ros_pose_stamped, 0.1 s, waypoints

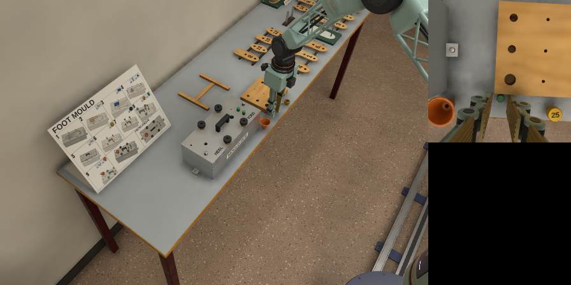R 856 -310 39, 0 0 -100, -9 -100 0, 27. Base. Camera 431 728 1187, 36 -50 -79, -81 -59 1
pose: {position: {x: 0.8564, y: -0.3104, z: 0.0394}, orientation: {x: -0.999, y: 0.046, z: -0.001, w: 0.002}}
gripper: {position: 0.0266}
base: {forward: 0.0000, left: 0.0000, turn_left: 0.000}

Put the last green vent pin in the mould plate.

pose: {position: {x: 0.8566, y: -0.3106, z: 0.0401}, orientation: {x: -0.999, y: 0.044, z: -0.001, w: 0.002}}
gripper: {position: 0.0000}
base: {forward: 0.0001, left: 0.0001, turn_left: 0.000}
